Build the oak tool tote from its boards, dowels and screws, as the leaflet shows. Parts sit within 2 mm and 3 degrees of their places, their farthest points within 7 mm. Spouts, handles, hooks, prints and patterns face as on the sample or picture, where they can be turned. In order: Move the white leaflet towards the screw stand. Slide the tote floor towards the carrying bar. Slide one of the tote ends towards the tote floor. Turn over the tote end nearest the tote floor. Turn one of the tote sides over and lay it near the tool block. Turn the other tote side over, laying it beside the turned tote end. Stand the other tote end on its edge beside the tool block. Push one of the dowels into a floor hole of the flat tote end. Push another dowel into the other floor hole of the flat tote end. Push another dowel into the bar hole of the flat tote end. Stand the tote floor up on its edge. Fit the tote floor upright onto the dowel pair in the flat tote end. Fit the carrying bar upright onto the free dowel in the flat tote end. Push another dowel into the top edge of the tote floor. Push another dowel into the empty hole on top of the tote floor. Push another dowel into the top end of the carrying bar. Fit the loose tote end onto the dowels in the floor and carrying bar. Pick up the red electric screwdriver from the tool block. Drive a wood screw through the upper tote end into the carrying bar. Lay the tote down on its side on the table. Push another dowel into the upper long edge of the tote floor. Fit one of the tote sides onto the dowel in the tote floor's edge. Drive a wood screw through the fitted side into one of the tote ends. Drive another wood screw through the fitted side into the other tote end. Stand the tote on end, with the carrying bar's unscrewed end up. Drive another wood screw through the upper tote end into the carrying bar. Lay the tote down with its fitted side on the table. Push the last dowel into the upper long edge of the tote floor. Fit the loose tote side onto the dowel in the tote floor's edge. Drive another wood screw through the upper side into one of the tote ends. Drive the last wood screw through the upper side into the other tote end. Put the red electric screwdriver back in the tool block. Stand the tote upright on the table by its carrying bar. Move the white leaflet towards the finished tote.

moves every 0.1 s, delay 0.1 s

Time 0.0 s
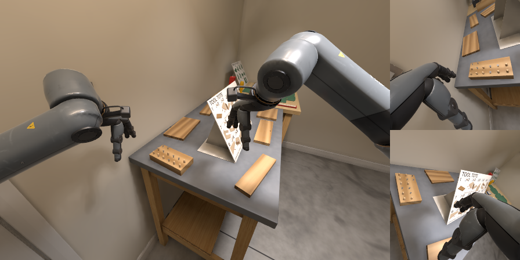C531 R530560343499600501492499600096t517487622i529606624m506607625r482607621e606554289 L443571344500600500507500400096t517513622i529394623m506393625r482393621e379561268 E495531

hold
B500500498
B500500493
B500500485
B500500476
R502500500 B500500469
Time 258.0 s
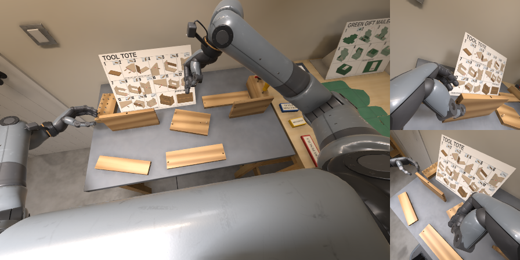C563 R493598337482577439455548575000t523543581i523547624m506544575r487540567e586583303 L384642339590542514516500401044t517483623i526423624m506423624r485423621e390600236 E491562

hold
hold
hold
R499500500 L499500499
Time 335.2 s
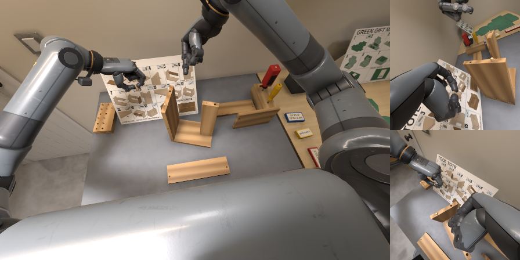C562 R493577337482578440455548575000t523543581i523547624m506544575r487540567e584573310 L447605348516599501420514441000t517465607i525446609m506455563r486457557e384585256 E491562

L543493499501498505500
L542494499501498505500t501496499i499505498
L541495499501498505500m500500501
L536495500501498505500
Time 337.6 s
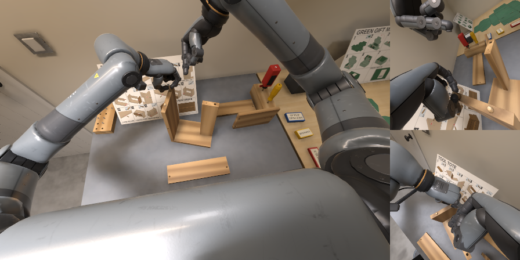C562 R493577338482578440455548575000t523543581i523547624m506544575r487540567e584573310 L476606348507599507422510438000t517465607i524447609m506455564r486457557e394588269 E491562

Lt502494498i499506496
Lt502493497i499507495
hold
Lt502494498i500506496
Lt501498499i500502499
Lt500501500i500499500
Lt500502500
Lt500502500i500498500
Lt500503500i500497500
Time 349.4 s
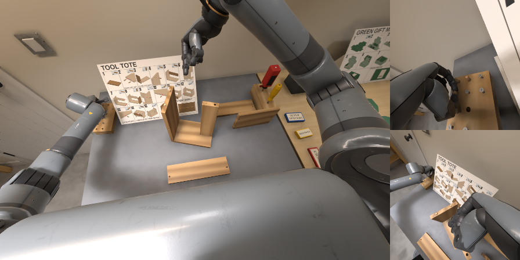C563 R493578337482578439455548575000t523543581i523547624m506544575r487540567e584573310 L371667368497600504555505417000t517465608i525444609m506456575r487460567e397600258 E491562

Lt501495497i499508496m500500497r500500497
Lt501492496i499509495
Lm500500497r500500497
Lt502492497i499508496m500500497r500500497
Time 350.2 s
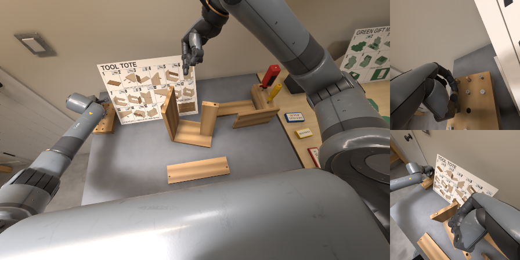C562 R493578337482578439455548575000t523543581i523547624m506544575r487540567e584573310 L371667368497600504555505417000t516464607i525446609m506456568r487460560e397600258 E491562

L500496500m500500497r500499498
L500492500
L500488500
L500486499m500499498r500499499
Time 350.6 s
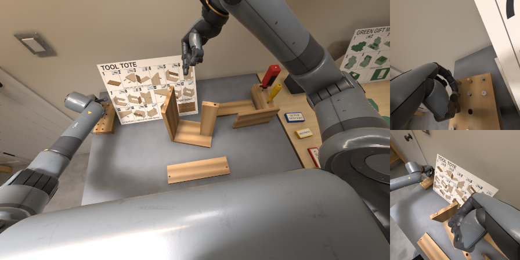C563 R493578337482578439455548575000t523543581i523547624m506544575r487540567e584573310 L371665367497600504555505417000t516464607i525446609m506456565r487459558e396599257 E491562

L500485500e492494497
L500489500
hold
L500498500
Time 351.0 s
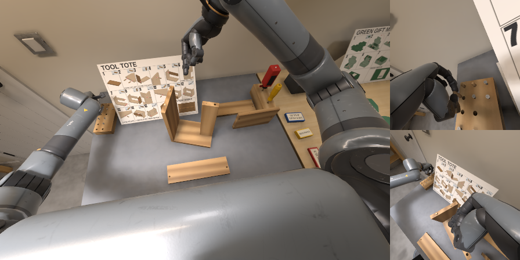C562 R493578337482578439455548575000t523543581i523547624m506544575r487540567e584573310 L371660367497600504555505417000t516464607i525446609m506455563r487458557e394597256 E491562

hold
hold
hold
R512498501 L504487499500501500500
R525496504 L508473499500503500500
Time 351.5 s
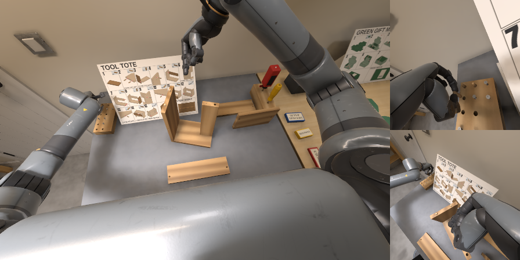C562 R493578337482578439455548575000t523543581i523547624m506544575r487540567e584573310 L371660367497600504555505417000t516464607i525446609m506455563r487458557e393597256 E491562

R537494505e527490487 L514464497500505500500
R544493505e533484483 L519462495500506500500
R547492506e531486481 L521462494500507500500
R546492507 L521462495500508500500
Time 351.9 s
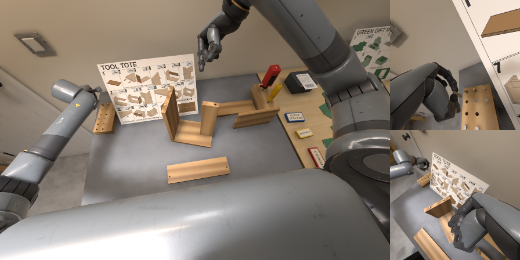C563 R507575339482578440455548575000t523543581i523547624m506544575r487540567e594569304 L377646366497600505550505413000t516464607i525446609m506455563r487458557e389594252 E491562

R545493507 L521463496499508499500
R545493507e526480479 L521463496499508499500
R545493507e524479479 L521462496500508500500
R542492506e517487482 L521462495500507500500
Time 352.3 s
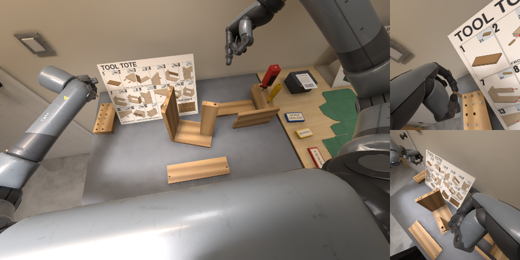C563 R527572342482577439455548575000t523543581i523547624m506544575r487540567e606564295 L386630364498600505539505408000t516464607i525446609m506455563r487458557e385590249 E491562

R534495504e511493487 L521462495500507499500
R525496504 L521463495500508499500
R512498502 L521463496499508500500e492486503
R503499501 L520462496499508500500
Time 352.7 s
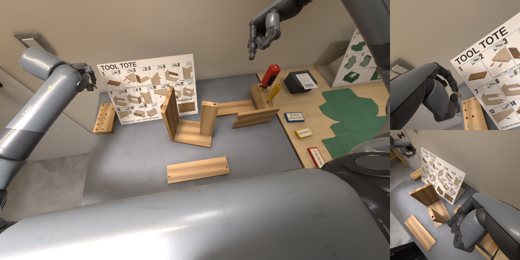C562 R542570345481577440455548575000t523543581i523547624m506544575r487540567e611560289 L395614361498600505528506404000t516464607i525446609m506455563r487458557e381585249 E491562

L521463495500508499500
L524465494500509499500
L530470493500510500500i500509494r500499499
L534476492500512500500
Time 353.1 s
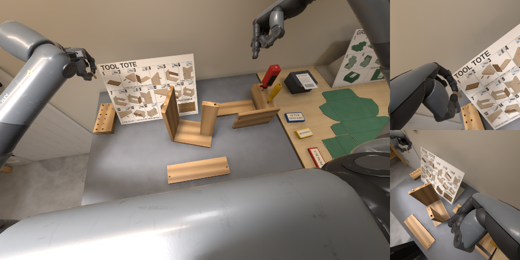C563 R543569345482577439455548575000t523543581i523547624m506544575r487540567e611559289 L405598359499600505516505401000t516464607i525446609m506455563r487458557e379580251 E491562

L538485491499514500500
L540492491499515499500
L541498491500515499500
L542500490500515500500
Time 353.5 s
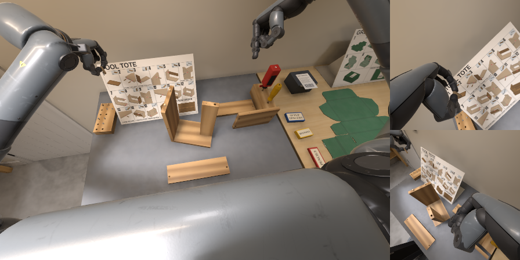C562 R543570345482577439455548575000t523543581i523547624m506544575r487540567e611559289 L420591355500600505497505400000t516464607i525446609m506455563r486457556e379579254 E491562

L542500490500515500500
L543500490500515499500
L542500490500515499500
L542500490500515500500
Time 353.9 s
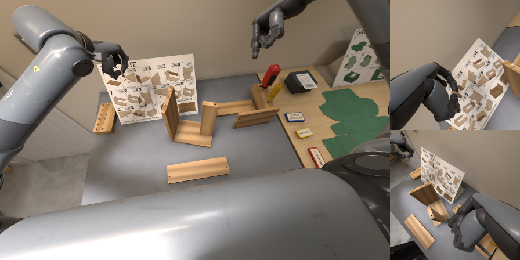C562 R543569345482577439455548575000t523543581i523547624m506544575r487540567e611559289 L438591350501600505475505403000t516464607i525446609m506455563r486457556e382580258 E491562

L542500490500515500500
L542500490500515499500
L542500490500515499500
L542500490500515500500
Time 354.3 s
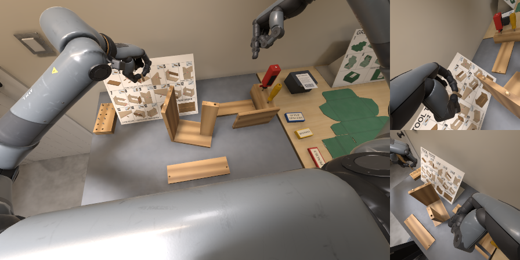C562 R543570345482577439455548575000t523543581i523547624m506544575r487540567e611559289 L456591346502600505454505411000t516464607i525446609m506455563r486457556e386582264 E491562

L542500490500515500500
L542501490499515499500
L542503490499515499500
L541505490500515500500
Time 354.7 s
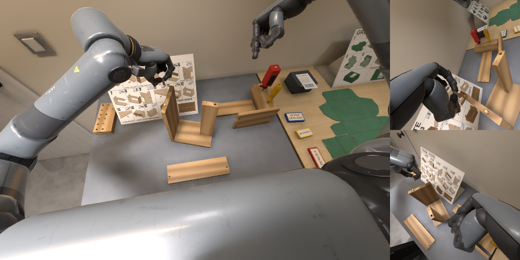C562 R543570345482577439455548575000t523543581i523547624m506544575r487540567e611559289 L474591341503600504435505424000t516464607i525446609m506455563r486457556e392583272 E491562

L541507489500515500500
L541509489500515499500
L541510490500515499500
L541511490500515500500
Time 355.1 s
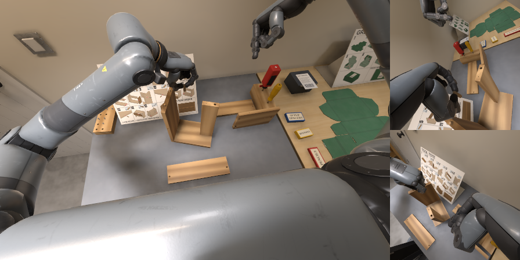C562 R543570345482577439455548575000t523543581i523547624m506544575r487540567e611559289 L492594337504600503420504440000t516464607i525446609m506455563r486457556e400584280 E491562

L541511490500515500500
L540511490500514499500
L535510491500512499500
L527508493501510500500
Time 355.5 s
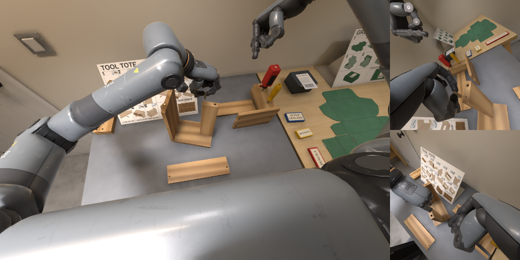C563 R543570345482577439455548575000t523543581i523547624m506544575r487540567e611559289 L510599332504600501409504459000t516464607i525446609m506455563r486457556e410585287 E491562

L515504496501506500500
hold
hold
hold
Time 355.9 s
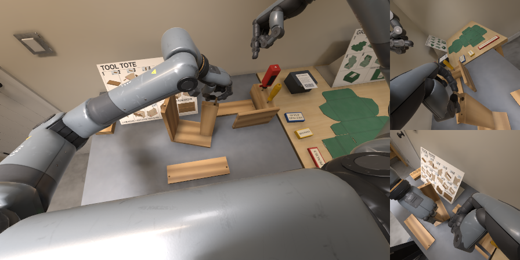C563 R543570345482577439455548575000t523543581i523547624m506544575r487540567e611559289 L517601330504600502405504468000t516464607i525446609m506455563r486457556e415585289 E491562

hold
L499500499
L498501498
L498503499
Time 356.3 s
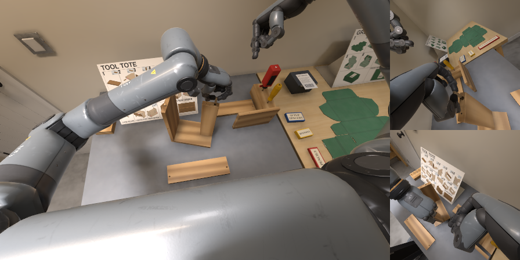C563 R543570345482577439455548575000t523543581i523547624m506544575r487540567e611559289 L517601330504600502405505468000t516464607i525446609m506455563r486457556e415585289 E491562

L499504500
L500504501
L501503501t503493497
L501503501
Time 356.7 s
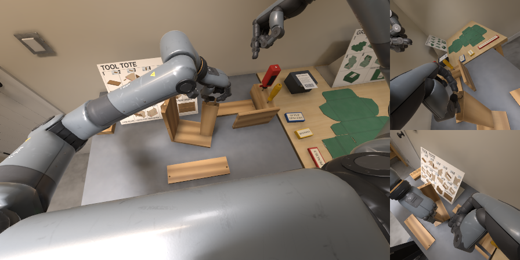C562 R543569345482577439455548575000t523543581i523547624m506544575r487540567e611559289 L517603330504600502405505468000t516464607i525446609m506455563r486457556e415586288 E491562

L501503501
L500504500
L500504499
hold
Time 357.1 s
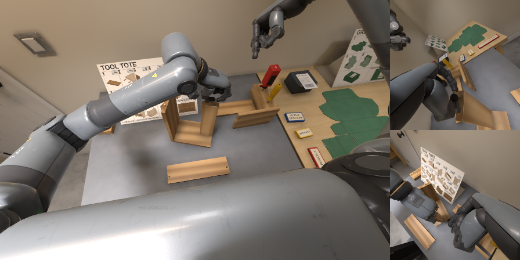C563 R543570345482577439455548575000t523543581i523547624m506544575r487540567e611559289 L517604330504600502405505468000t517464607i525446609m506455563r486457556e415586288 E491562

hold
hold
Lt502496499i500505497
Lt500499500i500501500
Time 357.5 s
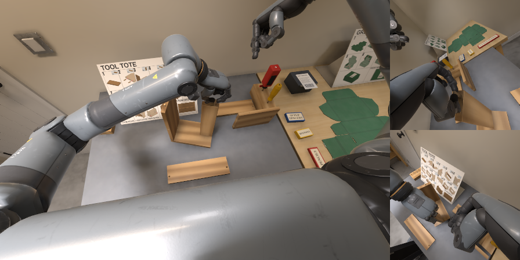C563 R543570345482577439455548575000t523543581i523547624m506544575r487540567e611559289 L517605330504600502405505468000t517464607i525446609m506455563r486457556e415587288 E491562

Lt500501500i500499500
Lt500502500i500498500
L499501500t500503500i500498500
Lt500503500i500497500
Lt500503500i500496500
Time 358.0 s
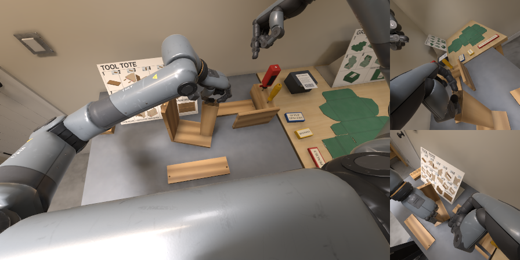C562 R543570345482577439455548575000t523543581i523547624m506544575r487540567e611559289 L517605330504600502405505468000t517466607i525444609m506455563r486457556e415587288 E491562

Lt500501500
Li500497500m500501505r500502504
Lt501500500m500500506r500501505
Lm500500506r500501505
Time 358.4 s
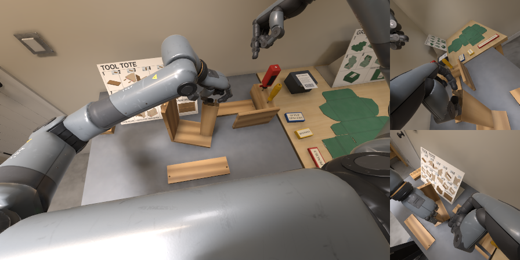C562 R543570345482577439455548575000t523543581i523547624m506544575r487540567e611559289 L517605330504600502405505468004t516468607i525440609m506456564r486458557e414587288 E491562

Lm500500506r500501506
Lm500500505r500501505
Lm500500504r500501504
hold
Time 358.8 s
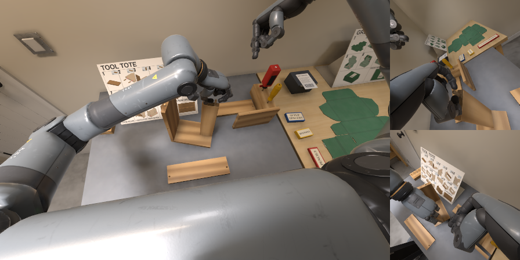C562 R543570345482577439455548575000t523543581i523547624m506544575r487540567e611559289 L517605330504600502405505468005t517469607i525439609m506456573r487459565e414587288 E491562

L500494499
L499484499
L494482499500500502500
L487490498499500504500
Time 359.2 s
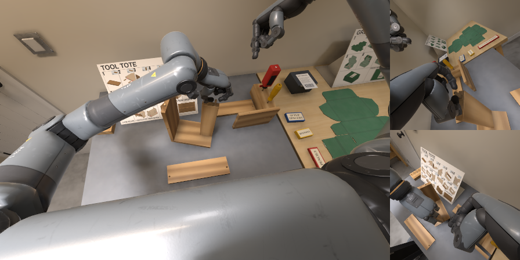C563 R543570345482577439455548575000t523543581i523547624m506544575r487540567e611559289 L517602330504600502405505468005t517469607i525439609m506456574r487460566e414586289 E491562

L486499497498500503500
L492505498
L498507499
L500508500
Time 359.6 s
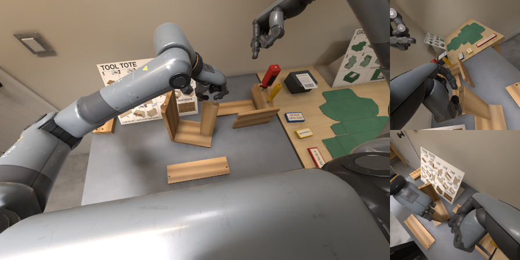C562 R543569345482577439455548575000t523543581i523547624m506544575r487540567e611559289 L512601329501600500405501468005t517469607i525439609m506456574r487460566e412584289 E491562

L500507500
L500504500500500501500
hold
hold
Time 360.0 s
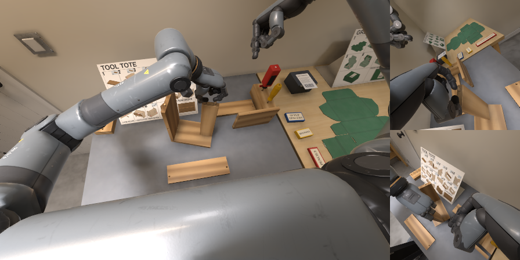C562 R543570345482577439455548575000t523543581i523547624m506544575r487540567e611559289 L512603329500600500405501468005t517469607i525439608m506456574r487460566e412585288 E491562

L500507500
L500512500
L500514501
L500516501i500498502
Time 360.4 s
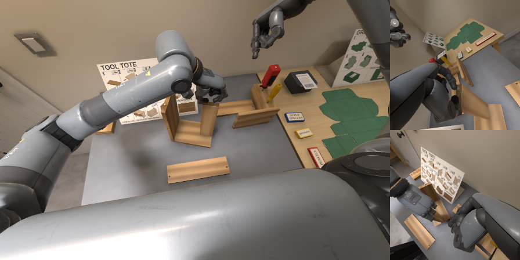C562 R543570345482577439455548575000t523543581i523547624m506544575r487540567e611559289 L512604330501600501405501468004t517469607i525440608m506456574r487460566e412585288 E491562

L500518500i500497503
L499519500i500496504
L499520501i500495505
L499522501i500494507
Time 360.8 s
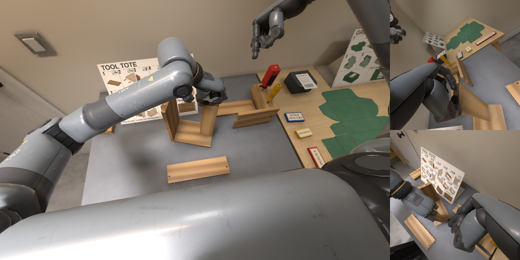C562 R543569345482578440455548575000t523543581i523547624m506544575r487540567e611559290 L513608330502600501405502468003t517468607i525442605m506456574r487460566e412587287 E491562

L498520500i501492508
L497518500i501490509
Li501489510
Li501487511
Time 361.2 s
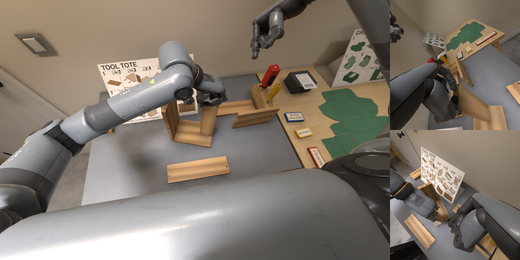C562 R543569345482578440455548575000t523543581i523547624m506544575r487540567e611559290 L513609331503600502405503468002t517468607i525444604m506456574r487460566e412588287 E491562

L497516501i501486512
L496509500i501485512
L496501500i501484512
R501501503500500500500 L498493500i501486509
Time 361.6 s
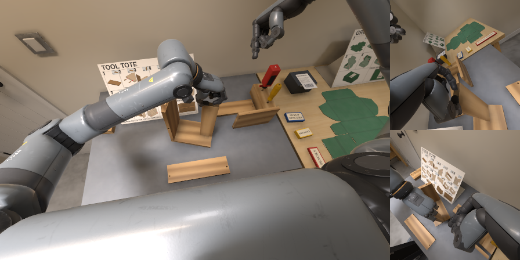C562 R543569345482578440455548575000t523543581i523547624m506544575r487540567e611559290 L513607330502600501405502468004t517468607i525440609m506456574r487460566e412587287 E491562

L500486501i501488506
L501480501i501492502
L501479500i500504496
L500487498i499510494
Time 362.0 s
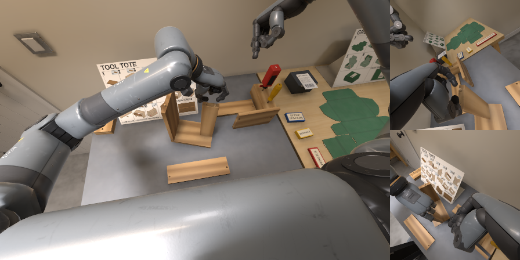C563 R543570345482578440455548575000t523543581i523547624m506544575r487540567e611559289 L512601330500600500405500468011t517469607i526428616m506456574r487460566e412584288 E491562

Li499509494
Li500506497
hold
hold
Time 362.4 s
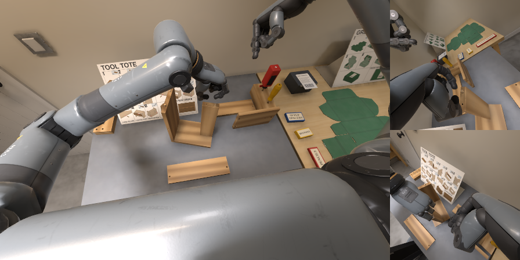C562 R543569345482578440455548575000t523543581i523547624m506544575r487540567e611559289 L512599329500600500405500468005t517468607i525438609m506456574r487460566e413583289 E491562

hold
B496500500
B485500500
B470500500
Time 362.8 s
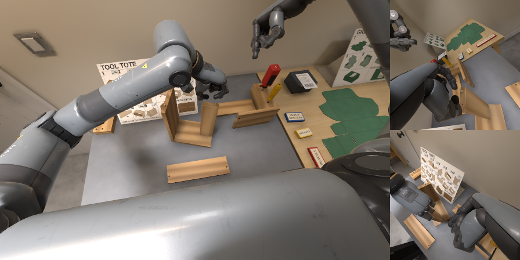C563 R543570344482577439455548575000t523543581i523547624m506544575r487540567e611559289 L512599329500600500405500468005t517468607i525439609m506456574r487460566e412583289 E491562

B456500500
B447500499
B444500499
B447500499
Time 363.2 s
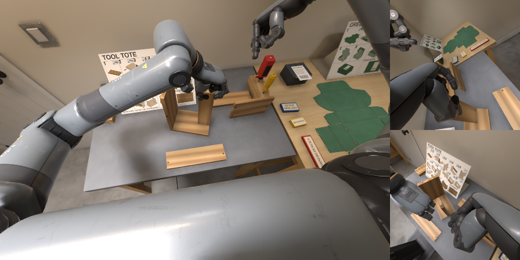C563 R543570344482577439455548575000t523543581i523547624m506544575r487540567e611559291 L512599329500600500405500468005t517468607i525439609m506456574r487460566e412583292 E491562

B456500500
B470500500
B486500500
hold
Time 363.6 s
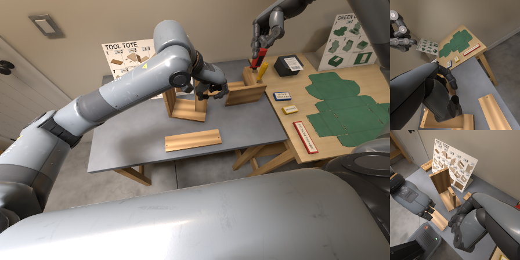C562 R543569345482578440455548576000t523543581i523547624m506544575r487540567e611559291 L512599330500600501405500468005t517468607i525439609m506456574r487460566e412583292 E491562

hold
hold
hold
hold
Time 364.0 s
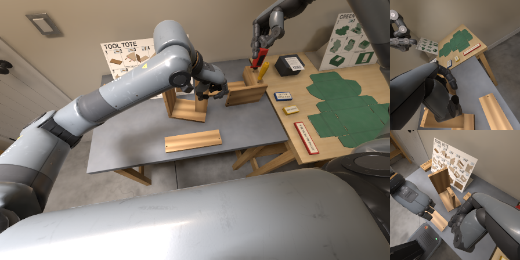C563 R543570344482577439455548575000t523543581i523547624m506544575r487540567e611559288 L512599329500600500405500468005t517468607i525439609m506456574r487460566e412583288 E491562

Rt500501501i500503501
Rt500501510i501515504m500500508r500499503
Rt497488533i503532505m500509529r501498518
Rt495461541i505548500m500536545r499519545
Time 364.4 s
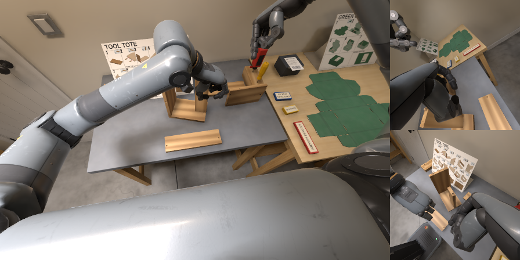C562 R543570345482578440455548575000t523544587i524556626m506543580r487539569e611559289 L512599329500600500405500468005t517468607i525439609m506456574r487460566e412583289 E491562

Rt494445528i504543496m500560538r496553550
Rt497458509m500545519r495565531
Rt499478498i501513496m500526502r496547508
Rt500492498m500512499r498518498
